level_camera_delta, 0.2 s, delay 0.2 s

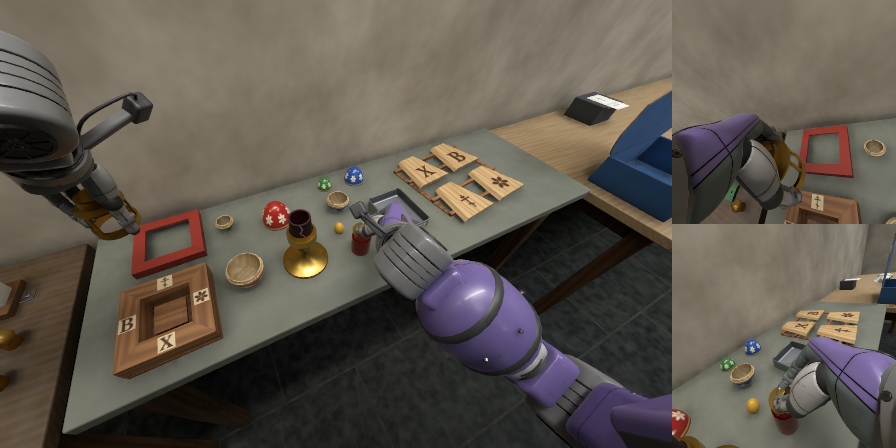R 58 390 337, -48 75 44, 67 0 74, 0, tips 15 37 124, 16 59 125, 6 45 63, -10 43 55. L -322 272 252, 0 100 0, 86 0 -51, 50, tips 15 -15 124, 22 -79 125, 4 -81 125, -12 -73 121. Base. Head -10 49. Camera 1293, 0 75 66, 100 0 0

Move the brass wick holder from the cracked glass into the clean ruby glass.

R500516499500500500499t503511496i501489496m500500500r500499501 L500500500500500500485t502464490i499522495m501512498r501504499 B500500500
